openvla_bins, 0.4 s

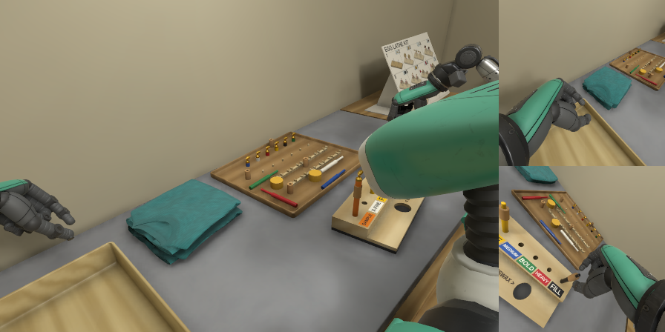R 414 -99 868, 6 85 52, -89 -19 41, 14, tips 15 27 125, 15 67 125, 7 43 70, -10 41 63, -21 40 57. L -284 92 495, 58 58 57, 39 43 -82, 11, tips 15 -28 125, 15 -65 125, 6 -44 74, -10 -40 66, -22 -39 60. Base. Camera 489, -7 -87 -48

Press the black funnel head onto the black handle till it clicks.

91 100 141 128 139 133 35 128 128 128 128 128 128 128 128 130 128 128 129 128 128 130 128 128 128 128 128 128 29 128 128 128 128 128 128 128 128 128 128 128 128 128 128 128 128 128 128
